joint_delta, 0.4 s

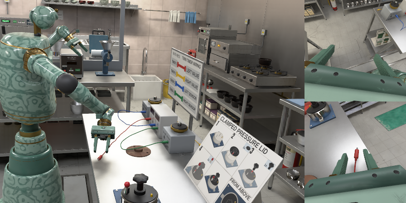R joints 86 66 -121 99 89 -123 15, 354 -568 37, -20 -80 -56, -97 25 -1, 44. L joints -27 59 75 125 -117 106 -55, 344 477 319, 69 -26 -68, -46 -88 -14, 110. Torso joints 352. Base. Camera 171 -1940 708, 28 91 -29, 96 -27 7

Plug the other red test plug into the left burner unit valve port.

R465497502461447565461501
